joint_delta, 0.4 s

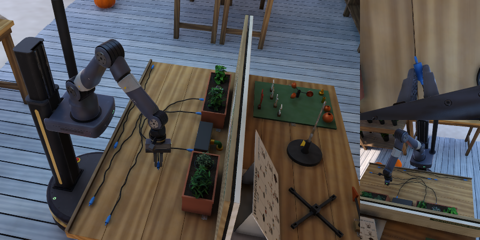R joints 24 46 82 -17 44 64, 520 -254 62, 6 -25 -97, -97 -24 0, 12. Torso joints 498. Base. Camera 781 -1210 1222, -13 73 -67, 98 20 3

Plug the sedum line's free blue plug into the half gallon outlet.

R426456558515466398488 B500500500
